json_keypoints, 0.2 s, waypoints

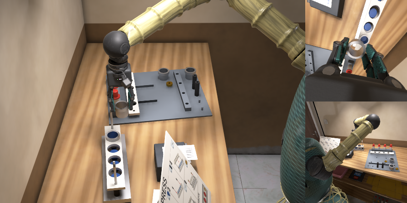R 751 63 220, -1 0 -100, 88 48 -1, 49. Base. Camera 200 1129 1088, 31 -75 -59, -93 -37 -2
{"arm": {"points": [751.6, 63.4, 340.2, 720.4, 46.4, 220.4, 781.3, 79.7, 219.9]}, "base": [0.0, 0.0, 0.000]}

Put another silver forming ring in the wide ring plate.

{"arm": {"points": [757.4, 108.2, 323.9, 730.3, 93.8, 204.1, 783.0, 122.0, 203.7]}, "base": [0.1, 0.0, 0.000]}
